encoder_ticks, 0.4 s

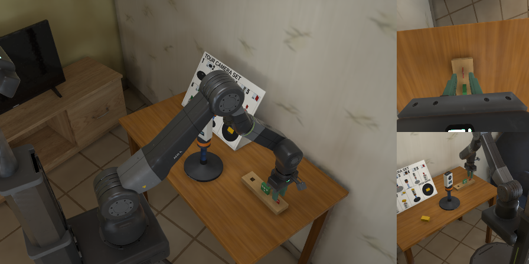R joints 5 58 74 0 48 78, 627 -114 67, 0 0 -100, -99 -12 0, 28. Torso joints 440. Base. Camera -45 -709 1165, 35 65 -68, 88 -48 0
2104,2709,2889,2048,2593,2940,28,440,0,0,2048

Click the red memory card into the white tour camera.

2103,2733,2888,2049,2571,2940,14,440,0,0,2048
